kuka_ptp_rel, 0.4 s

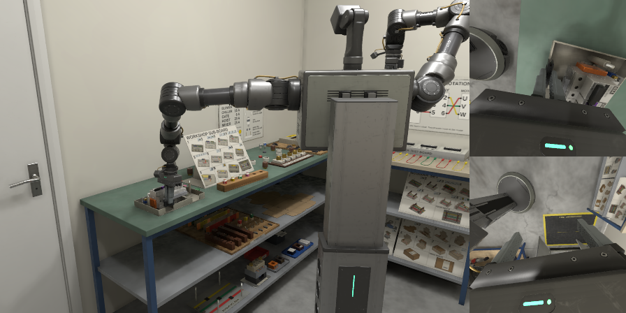R joints -29 147 60 115 -77 48 100, 419 -259 531, 0 0 -100, 90 -44 0, 110. L joints 79 95 -125 87 -48 -1 47, 186 715 56, -9 6 -99, 59 81 0, 9. Torso joints 897. Base. Camera -1250 312 635, 96 8 -25, 8 -100 -1

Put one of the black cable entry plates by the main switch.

R: PTP_REL {A1 -0.13, A2 0.08, A3 -0.13, A4 -0.24, A5 -0.01, A6 -0.05, A7 -0.22}
L: PTP_REL {A1 -0.94, A2 1.11, A3 -2.23, A4 -1.48, A5 6.92, A6 5.07, A7 -1.95}
L: GRIP(0.0)
